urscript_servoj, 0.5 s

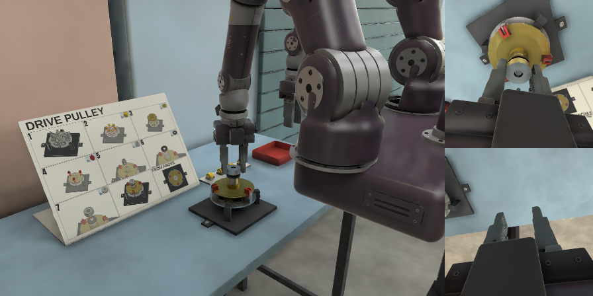R joints 2 16 23 117 -1 23 -2, 375 -204 1037, 0 0 -100, 1 -100 0, 40. L joints -23 29 30 102 1 19 166, 387 47 966, 0 0 -100, 60 80 0, 37. Torso joints 820. Base. Camera -162 676 1344, 64 -68 -36, -73 -68 0
servoj([0.0413, 0.2869, 0.3980, 2.0496, -0.0103, 0.4013, -0.0395]) # right
rq_move(146) # right
servoj([-0.4064, 0.5120, 0.5149, 1.7761, 0.0105, 0.3394, 2.9008]) # left
rq_move(155) # left
set_torso([0.820])
set_base([0.000, 0.000, 0.0000])

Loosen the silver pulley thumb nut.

servoj([0.0418, 0.2895, 0.3981, 2.0472, -0.0101, 0.4015, -0.0402]) # right
servoj([-0.4052, 0.5072, 0.5109, 1.7773, 0.0089, 0.3493, 2.9041]) # left
rq_move(115) # left
set_base([0.000, 0.000, 0.0002])
